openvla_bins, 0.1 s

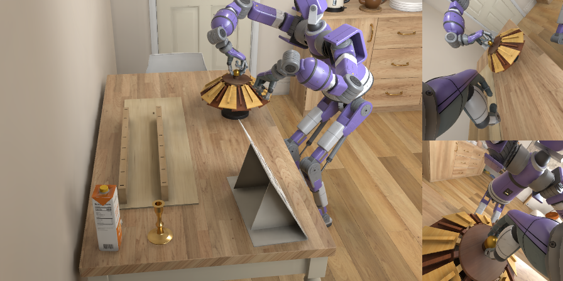R 121 -330 2412, -2 86 50, 97 -10 21, 25, tips 14 27 124, 24 67 125, 6 67 125, -10 43 56. L 202 -176 2047, -36 87 33, 41 46 -79, 10, tips 17 -29 106, 18 -65 108, 6 -44 74, -10 -41 65. Base. Camera 1147, 1 -86 -50

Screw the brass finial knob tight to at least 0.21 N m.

128 128 128 128 166 151 26 128 128 128 128 129 129 128 129 128 128 128 128 128 128 128 128 128 128 25 128 128 128 128 128 128 128 128 128 128 128 128 128 128 128
